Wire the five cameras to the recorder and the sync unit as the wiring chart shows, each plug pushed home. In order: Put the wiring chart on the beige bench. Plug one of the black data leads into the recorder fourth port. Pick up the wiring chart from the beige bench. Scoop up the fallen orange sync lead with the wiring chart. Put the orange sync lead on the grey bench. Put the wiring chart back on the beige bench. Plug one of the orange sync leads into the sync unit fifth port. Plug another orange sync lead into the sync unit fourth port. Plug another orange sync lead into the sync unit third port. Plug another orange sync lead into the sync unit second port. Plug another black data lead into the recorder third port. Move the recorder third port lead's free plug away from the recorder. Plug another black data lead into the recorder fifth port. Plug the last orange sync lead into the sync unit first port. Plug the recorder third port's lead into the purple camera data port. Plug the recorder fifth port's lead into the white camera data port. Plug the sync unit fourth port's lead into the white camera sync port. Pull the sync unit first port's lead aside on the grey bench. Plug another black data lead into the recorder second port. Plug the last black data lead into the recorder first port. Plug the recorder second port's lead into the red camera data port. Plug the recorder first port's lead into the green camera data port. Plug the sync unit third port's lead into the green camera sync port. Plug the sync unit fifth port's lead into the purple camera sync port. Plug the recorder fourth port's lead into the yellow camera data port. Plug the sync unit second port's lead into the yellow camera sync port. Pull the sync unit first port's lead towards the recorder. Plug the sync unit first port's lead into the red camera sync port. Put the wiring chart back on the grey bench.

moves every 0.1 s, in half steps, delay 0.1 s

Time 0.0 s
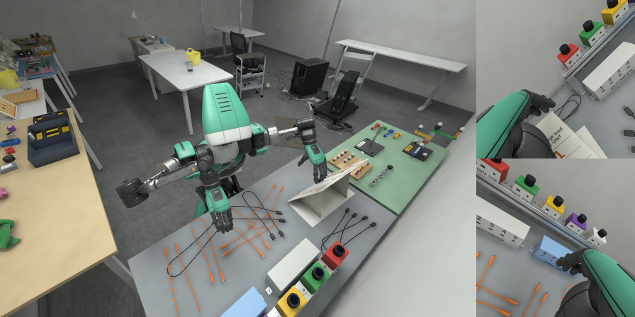C542 R490673355501600500546500411096t515488623i521606624m504606625r487607622l472604602e400661371 L583664406499600500454500589096t515512623i521394624m504394625r487393622l472396602e604662492

hold
R499492502e504504495 L499492502
R498474504498500499500e514506493 L498474504498500499500e503496488
R498456506e518496493 L496454505e502488479
R498442506e525490493 L496444505e499484471
R499452502e524490495 L497452503e498482475
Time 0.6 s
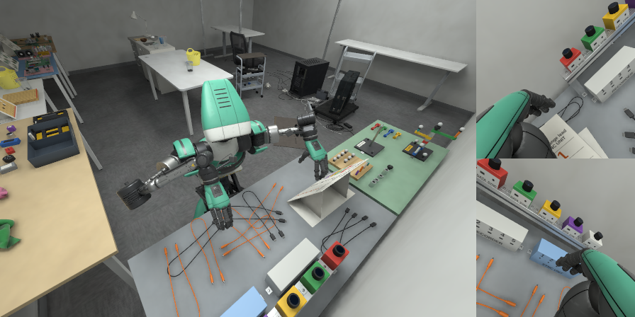C542 R489666355501600499546498411096t515488623i521606624m504606625r487607622l472604602e403661370 L583657407500600499454501589096t515512623i521394624m504394625r487393622l472396602e604661490

R500456500e520486500 L501456498e495478481
R502458496e518480503 L502456496e494474484
R501460498e518482503 L501460498e494476484
R503474499e518494503 L499476497502500501500e494488484
R503492497502500501500e517508501 L502494496e496502485
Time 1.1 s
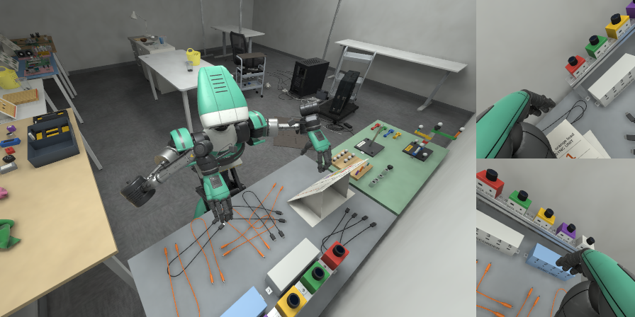C542 R489655355501600499546499411096t515488623i521606624m504606625r487607622l472604602e408657370 L583646407499600499454500589096t515512623i521394624m504394625r487393622l472396602e603655485

R502502496e511510500 Le498506490
R501506498 L502504496
hold
hold
hold
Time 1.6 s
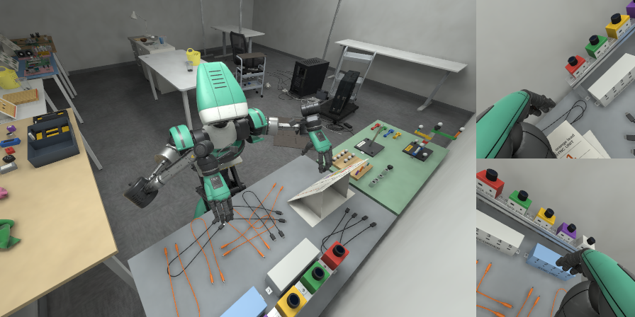C542 R490655355501600500546500411096t515488623i521606624m504606625r487607622l472604602e410658370 L583646406499600500454499589096t515512623i521394624m504394625r487393622l472396602e602655483

E503508
E510526
E516543
E517546
hold
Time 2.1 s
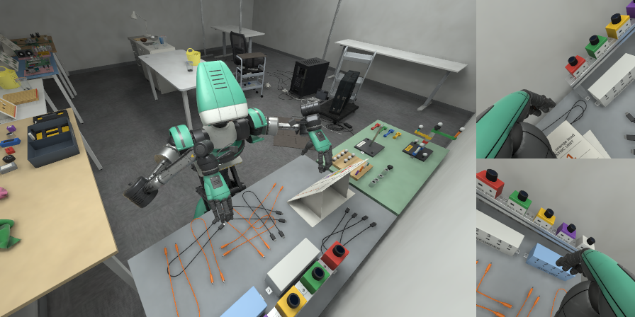C542 R490655355501600500546500411096t515488623i521606624m504606625r487607622l472604602e410658370 L583646406499600500454500589096t515512623i521394624m504394625r487393622l472396602e602655483

hold
hold
hold
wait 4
Li498500500m500512501r500507501l500501501
Li496500500m500543488r500533498l502518507
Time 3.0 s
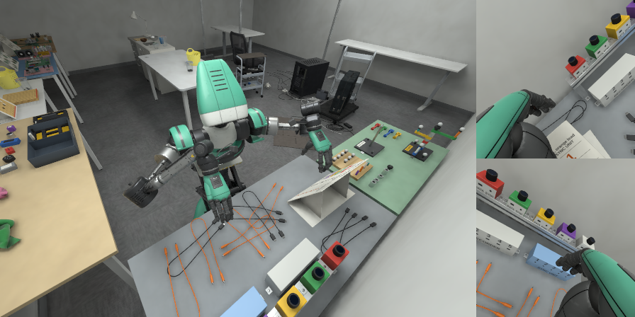C542 R490655355501600500546500411096t515488623i521606624m504606625r487607622l472604602e410658370 L583646406499600500454500589096t515512623i521394624m504394625r487393622l472396602e602655483

Li495500500m501559464r501562474l505549500
Lm502545454r502556453l507563474
Li498500500m502521465r500531450l504545454
Lr501507469l501516460
Lm501502493r500501488l500501481
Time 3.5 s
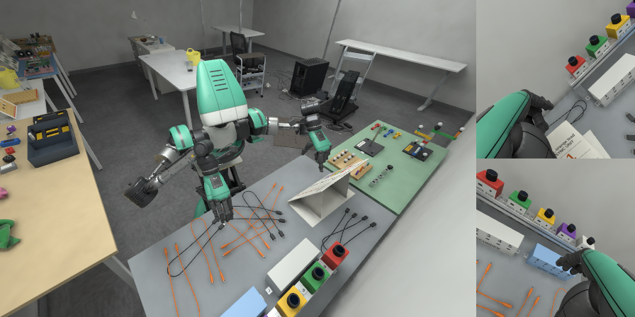C542 R490655355501600500546500411096t515488623i521606624m504606625r487607622l472604602e410658370 L583646406499600500454500589072t515512623i516396624m506455582r489459579l478461582e602655483

Lm500500495r501500496l501500494
Ll501501497 B500502503
Ll501500498 B501509513
B502520529
Ll500499499 B503531545
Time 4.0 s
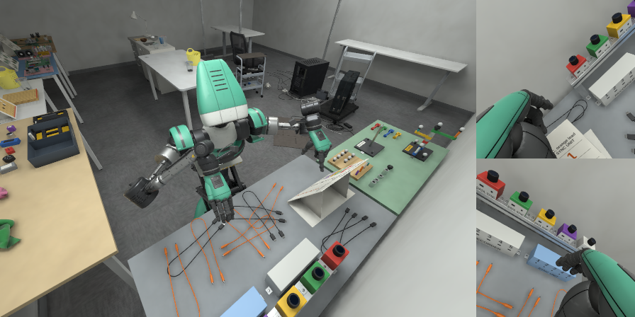C542 R491655355501600500547500412096t515488623i521606624m504606625r487607622l472604602e413658370 L584646408500600500453500588072t515512623i516395624m506456574r490460567l479462561e603655485

B503540558
B504547568
B504551575
B503552576
B503550573
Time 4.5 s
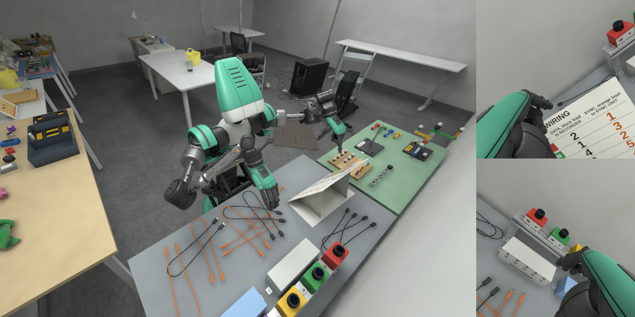C542 R535655370501600500564500423096t515488623i521606624m504606625r487607622l472604602e454658368 L616646440499600500436500577072t515512623i516394624m506456574r490459566l478461560e618655519

B503545566
B503538556
B502528541
B502517525
hold
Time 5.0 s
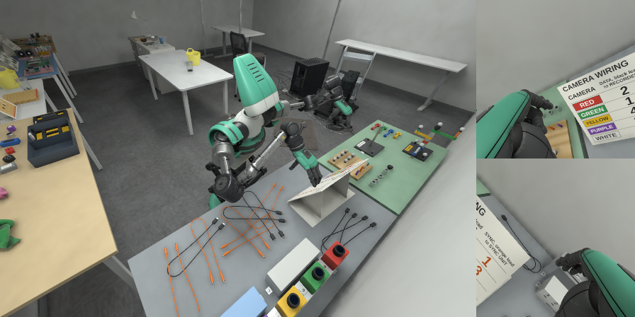C542 R576655395500600500578500438096t515488623i521606624m504606625r487607622l472604602e496658375 L640646481499600499421500562072t515512623i516395624m506456574r490459566l478461560e624655558

hold
hold
hold
hold
R530492510506502501500t500502501i500498501m500498500r500498500l500499501e517482502 L515514523495486504500t500498501i500502501e485496537
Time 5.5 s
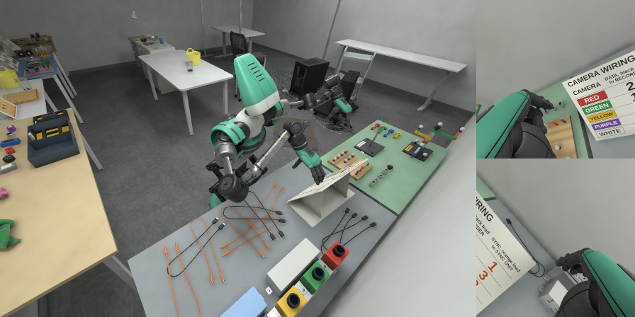C542 R578655397501600501579500439096t515488623i521606624m504606625r487607622l472604602e499658376 L640646483499600500420500560072t515512623i516395624m506456574r490459566l478461560e624655561

R557488512514506499500t500507501i500493501m500492500r500492500l500495503e533462507 L526526541488470507500t500493501i500507501e471498567
R583484517522510499500t500511501i500489501m500488500r500488500l500492504e548444514 L535536556482460509500t500488501i500511501
R594484521526512498500t500512501i500487500m500488500r500488500l500492504e557450519 L537544562482456509500t500486501i500512501
R603486522528512497500t500512500i500489500m500488500r500488500l501492504 L540550565480454507500i500513492
R605490523529510495500t500512500i500488500m500488500r500488500l501493503 L540554565479454506500i500513487
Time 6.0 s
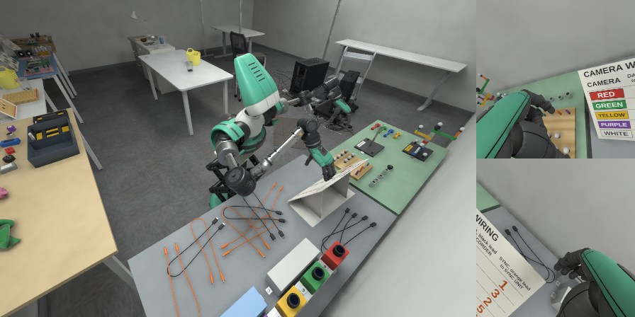C542 R592652400501599513576508435081t515499624i521594625m504595625r488595622l472597606e508649379 L646653492495599489408500539056t515502625i516406625m506456574r490459566l478461560e618656575

R604498521529510495500t500512500i500488500m500488500r500488500l501490502 L538558566479454506500t500499497i501512483
R604504521528510497500t500504500i500498500m500499500r500494500l500492501 L538560566478454504500t500496493i501510489
R604512521528510497500t501517498i500492499m500496499r500495500l500492500 L537564568478454501500t500490486i501510495
R604520524529508495500t500502500i500497500m500496500l499499500 L537566568479454499500t500489484i500503499
R600532522532508496500t500502500m500495500l500497500 L537566568479454499500t500490488i500505500
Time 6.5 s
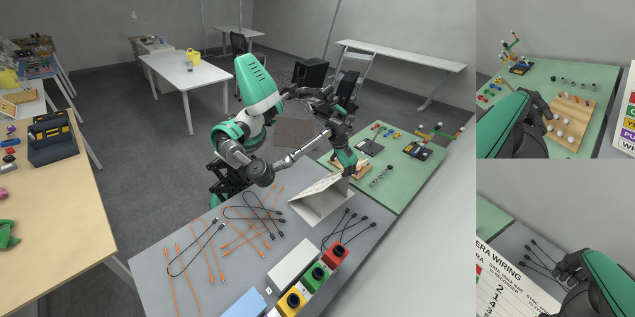C542 R618652406505593537571523433055t515513624i521582625m504584625r488581622l473583609e528647388 L656668508500595470400500500035t516491619i517426608m506456574r490459566l478461560e598651596

R596544520532508496500t500505500i500496500m500498500 L536566563479454496500t501491494
R582554515529508495500t500499500i500501500m500499500l500498500 L533568560481454495500t500498500i500503499
R568558513526506495500i500501500 L530566555482458493500t501493498i502510496m500500498r500500498l501500498
R547554509 L525558549486468495500t500498499i500501500m500501500r500500499l501500500
R532546508506502498500 L520548540492482496500t501497499i500499501
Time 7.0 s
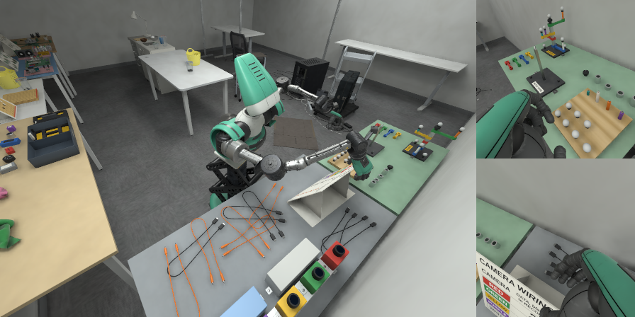C542 R640662412509580559568538437045t515518624i521578625m504579625r488579622l473581609e541651399 L666684523517589457408500462020t516479608i517432607m506456574r490459566l479461560e584644603

R516528505 L514528525498492497500t500499500i499495502m500500501r500500501l500500501
hold
Lt500499500
hold
hold
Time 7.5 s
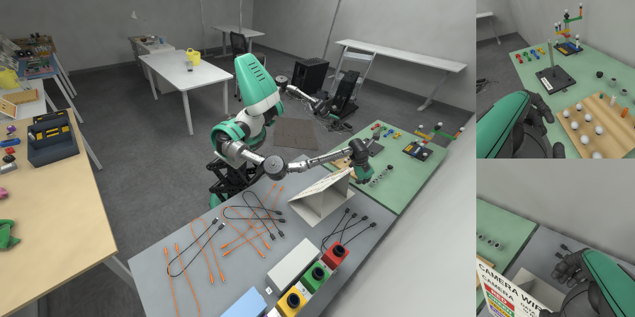C542 R645669413510579561568540438047t515516624i521578625m504578625r488579622l472581609e544654401 L669691528523586455411500454017t517476606i517431608m506457574r490460566l479461560e581643604

L500500500
hold
R500498500
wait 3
R494518509t500502500i500497500m500497500r500497500l500498500e491510489
R488538517502498499500t500508500i500492500m500492500r500492500l500492500e480526477
R481558525t500503500i500498500m500499500r500494500l500494500
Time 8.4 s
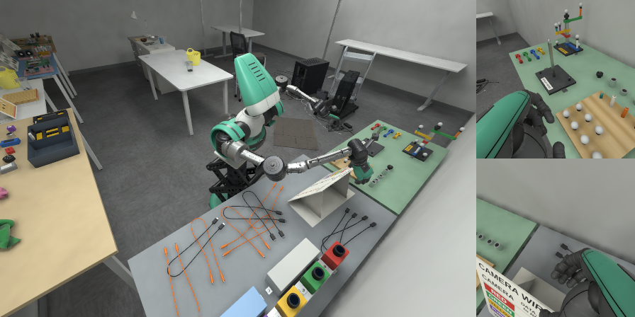C542 R644671414510579561567540438045t515517624i521577625m504577625r488578622l472580609e543654401 L669691528523587456411500454017t517475606i517430608m506456574r490460566l479461560e581643604

R478562527t501516497i500492499m500497499r500495500l500494500
R479560529t500502500i500497500m500497500r500497500l500498500
R482550526t500502500i500496500r500495500l500496500
R486540521t499499502i500498501m500496501
R489530516t500502500i500498500m500499500
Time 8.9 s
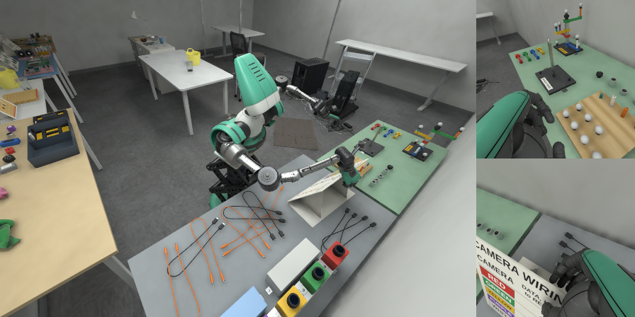C542 R640685420511578561568539438030t515525624i521569625m504571625r488569622l472572609e537665395 L669691528523587456411500454017t517475606i517430608m506456574r490460566l479461560e581643604

R493518508t501518495i500490497m500495498
Rt500501500i500499500m500498500
hold
Rt499491502
Rt500496501
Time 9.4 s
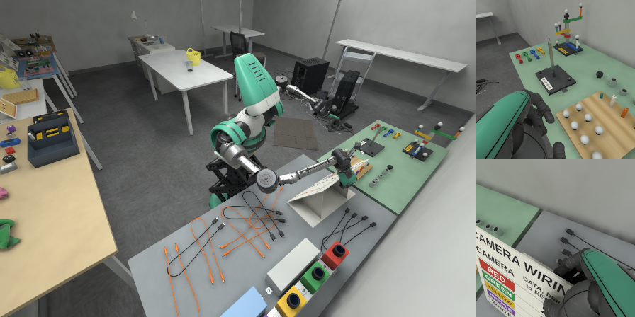C542 R639688422510578562568539438023t515529624i521566625m504568625r488568622l472570609e536668394 L669691528523587456411500454017t517475606i517430608m506456574r490460566l479461560e581643604

Rt500504500i500494500m500495500r500495500l500495500
Rt500505500i500494500
Rt500505500i500494500m500495500r500495500l500495500
Rt500504500i500494500m500495500r500495500l500494500
Rt500504500i500494500m500495500r500495500l500494500
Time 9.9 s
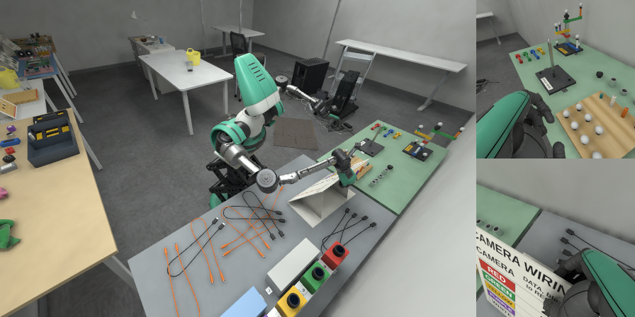C542 R639688422510578562568540438015t515531624i521561626m504563625r488562622l472565609e536668394 L669691528523587456411500454017t517475606i517430608m506456574r490460566l479461560e581643604

Rt500504500i500494500m500495500r500495500l500494500
Rt500504500i500493500m500495500r500494500l501494500
Rt500504500m500495500r500495500l501494500
Rt500499500i500496499m500495500r500494500l500494500
Rt500502500i500496499m500499500r500495500l500495500
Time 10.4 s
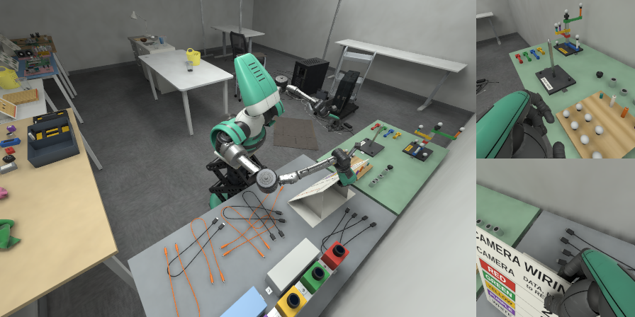C542 R638688422510578562568540438003t515536625i521553626m504555626r488554622l473555610e536668394 L669691528523587456411500454017t517475606i517430608m506456574r490460566l479461560e581643604

Rt501516494i499489496m500497498r500494500l500494500
Rt503531486i498482492m500494496
Rt505540478i497477489m501491495
Rt505537479i497476487
Rt504536480i496473486
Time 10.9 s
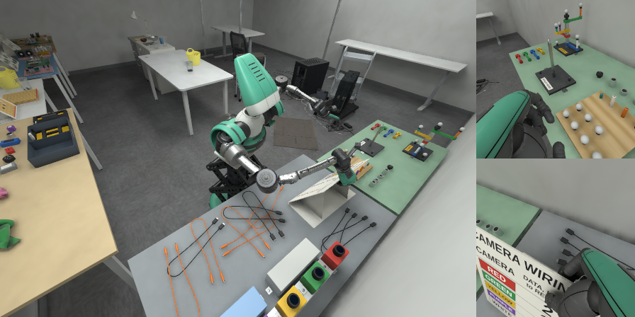C542 R638688422510578562568540438000t516540623i522553626m505550623r488548622l472549610e536668394 L669691528523587456411500454017t517475606i517430608m506456574r490460566l479461560e581643604

Rt503535481m500493496
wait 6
R493494508496500498500
R488488517492500496500
R481482527488500491500t503534481i497472486r501494497
R477478533486500488500
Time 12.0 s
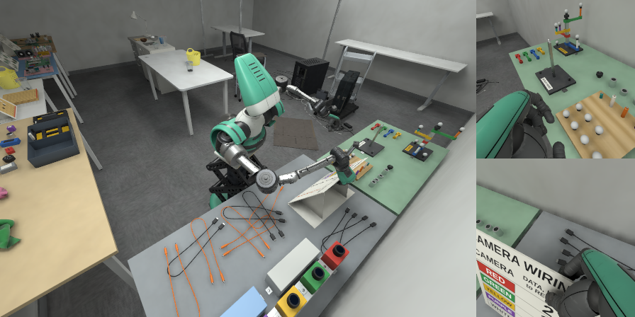C542 R638687423512580559568537437000t516540623i521553626m505551623r487548622l472549610e535668393 L669691528523587456411500454017t517475606i517430608m506456574r490460566l479461560e581643604

R468474544482498486500
R463470551479498486500e485484487
R466458548479500486500
R474448538483500488500
R486436521491500494500
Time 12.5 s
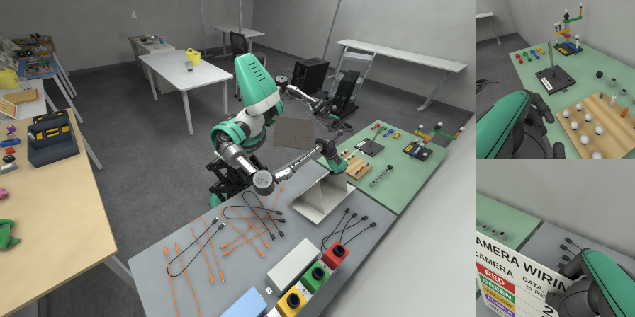C542 R631681433521586546572518433000t516540623i521553626m505551623r487547622l472549610e531665390 L669691528523587456411500454017t517475606i517430608m506456574r490460566l479461560e581643604

R494430509
R500434500
R500446500
R499468498
hold
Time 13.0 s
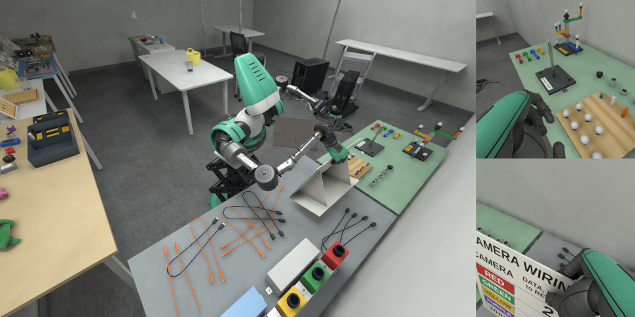C542 R629666436523587542572514432000t516540623i521553626m505550623r487547622l472549610e534658392 L669691528523587456411500454017t517475606i517430608m506456574r490460566l479461560e581643604

hold
R500498500
hold
Rm500492496r502494497 B500499499
B499496493
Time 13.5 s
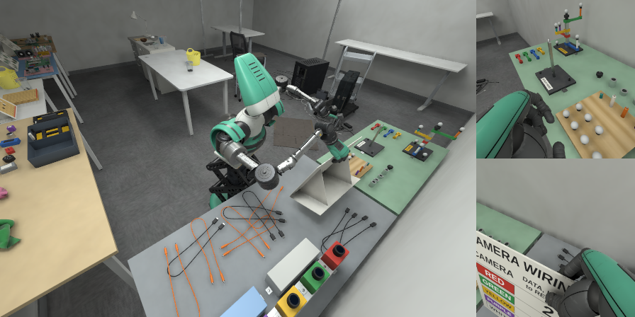C542 R629665436523587543572514432000t516540623i521553626m505550623r487547622l472549610e534658392 L669691528523587456411500454017t517475606i517430608m506456574r490460566l479461560e581643604

B498491485
B497486476
B496481468
B495476460
Rt502534482 B493471453
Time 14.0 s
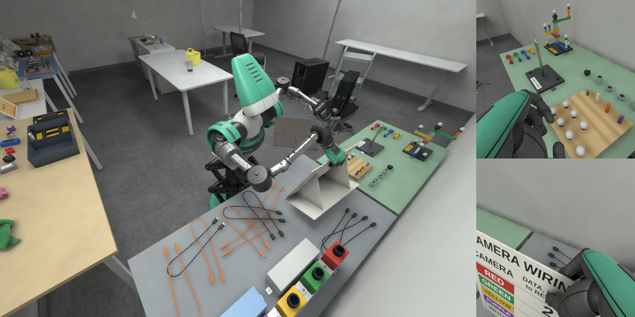C542 R621665426526588541568514428000t516540623i521553626m504550623r488547622l472549610e523657387 L667691515520586454409500460017t517475606i517430608m506456574r490460566l479461560e583643596

B492467445
B491464438
B490460432
B489457427
B488454422
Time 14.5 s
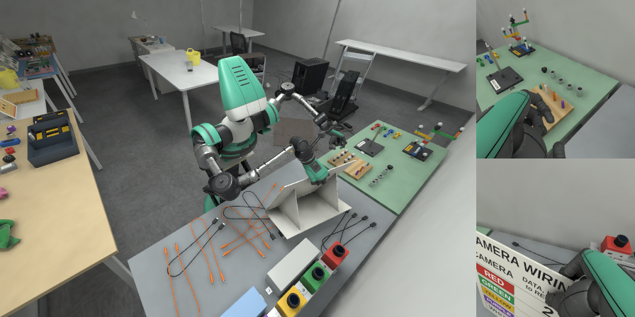C542 R591665395533587535553514416000t516540624i521552626m504550623r488547622l472549610e487657377 L653691474511587451402500478017t517475606i517430608m506456574r490460566l479461560e587643570

B487452417
B486449414
B486448412
B486448410
B485447409
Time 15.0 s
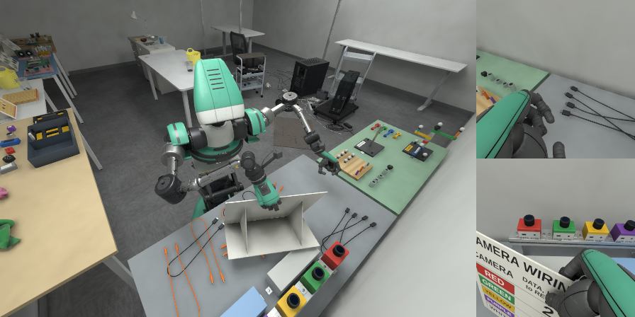C542 R536665363542587525527514405000t516540624i521552626m504550623r488547622l472549610e432658374 L618691421497587450400500507017t517475606i517430608m506456574r490460566l479461560e582643531

B485447409
B486447410
B486448411
B486449414
B487452417
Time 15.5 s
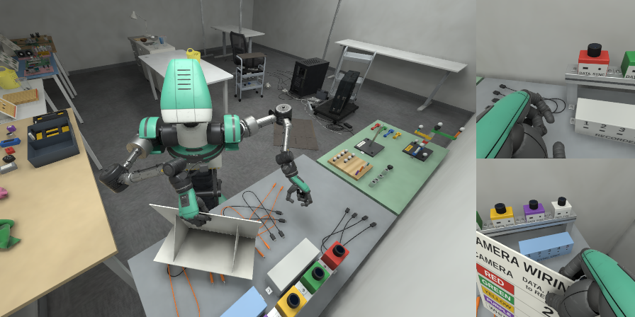C542 R469665347548587510496514401000t516540624i521552626m504550623r488547622l472549610e374658390 L565691376482587454407500537017t517475606i517430608m506456574r490460566l479461560e565643493

B488454421
B489456426
B490459431
B491463437
B492467444
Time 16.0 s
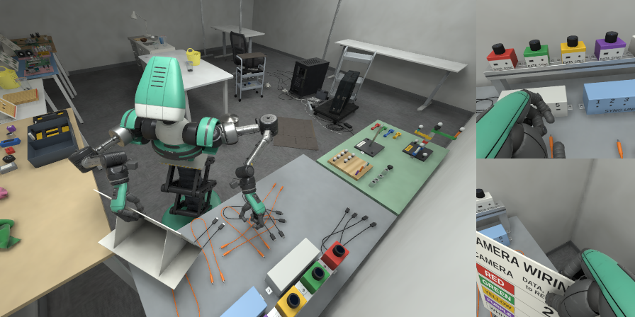C542 R410665350549587497470514406000t516539624i521552626m504550623r488547622l472549610e330658417 L510691353470587460420500561017t517475606i517430608m506456574r490460566l479461560e541643465

B493471451
B494476458
B495480467
B497485475
B498490483
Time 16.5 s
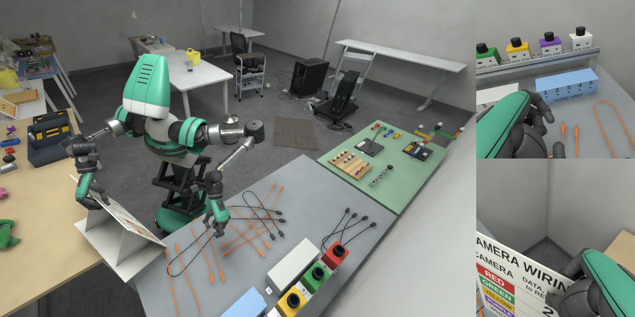C542 R375664360548587489455514412000t516539624i521552626m504550623r488547622l472549610e307658439 L475690347464587465431500573017t517475606i517430608m506456574r490460566l479461560e524643452

hold
hold
hold
hold
hold
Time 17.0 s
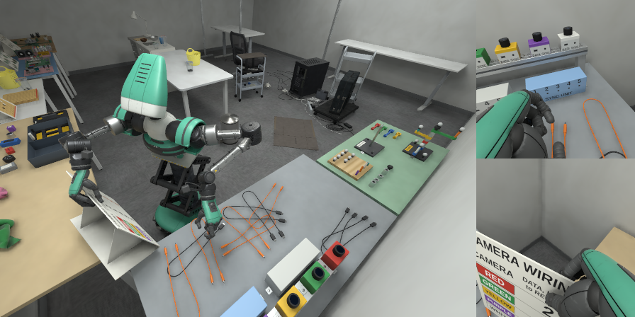C542 R370665363547587488452514413000t516539624i521552626m504550623r488547622l472549610e303658444 L469691346463587467434500575017t517475606i517430608m506456574r490460566l479461560e521643450

hold
hold
hold
R488498503
R473496507500502500500
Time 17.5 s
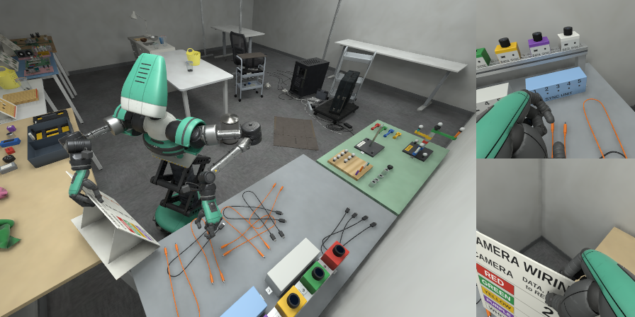C542 R369665363547587488452514413000t516539624i521552626m504550623r488547622l472549610e303658444 L469691346463587467434500575017t517475606i517430608m506456574r490460566l479461560e521643450

R455496511
R443496514500502500500
R424494515500504500500
R407492516500504500500
R394492517500504500500
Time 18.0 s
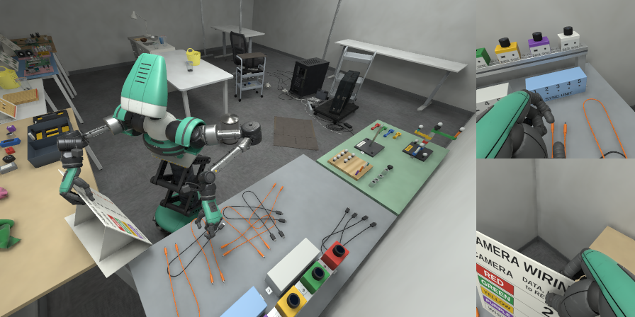C542 R358664365547587487450514414000t516539624i521552626m504550623r488547622l472549610e297659449 L469691346463587467434500575017t517475606i517430608m506456574r490460566l479461560e521643450

R388494518500504500500e454502555
R387494520501506502500e455500558
R388492524501506502500e460500559
R391494529502504499500e464504559
R390492534502504499500
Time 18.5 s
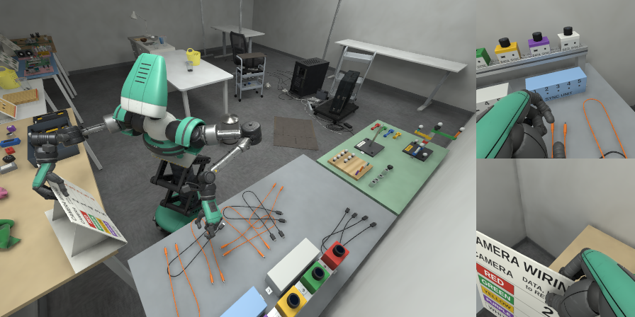C542 R330663370546588484446513417000t516539624i521552626m504550623r488547622l472549610e286661463 L469691346463587467434500575017t517475606i517430608m506456574r490460566l479461560e521643450

R392494542500506500500
R397498549t502533482m500492495
R412520553501504502500
R430546550503504501500
R452574531504502498500
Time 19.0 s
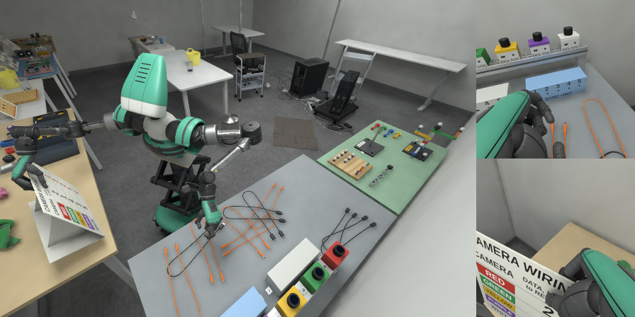C542 R304663380545587483443513419000t515539624i521552626m503549623r488547622l472549610e278663480 L469691346463587467434500575017t517475606i517430608m506456574r490460566l479461560e521643450

R465584509506502493500
R460570478513500486500
R447546457519500479500e512504451
R449528452521500478500
R457522462518502481500
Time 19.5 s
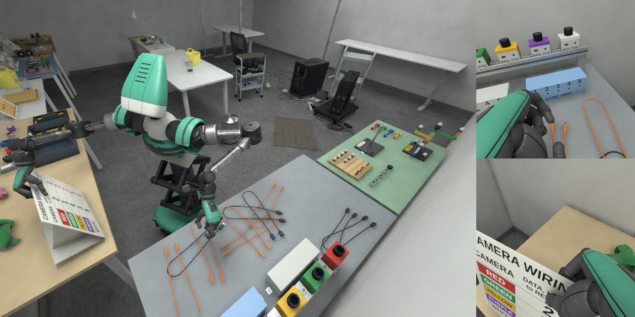C542 R293680380553584489444525421000t515539624i521552626m502549623r488546622l472549610e277667484 L469691346463587466434500575017t517475606i517430608m506456574r490460566l479461560e521643450

R470516471512502488500
R479512481509500492500
R489506489505500496500
hold
hold
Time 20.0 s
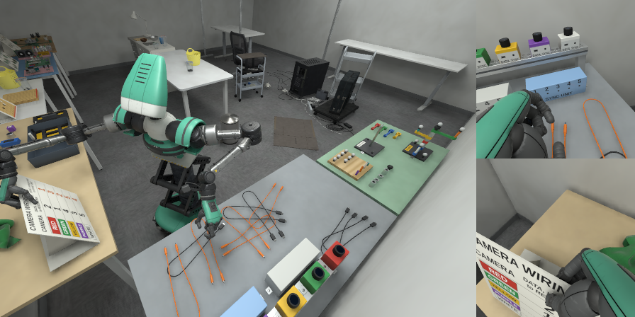C542 R286685373562578498448540424000t515539624i521552626m502549623r488547622l472549610e281667472 L469691346463587467434500575017t517475606i517430608m506456574r490460566l479461560e521643450

hold
R499498503
hold
R501500502
R500504500
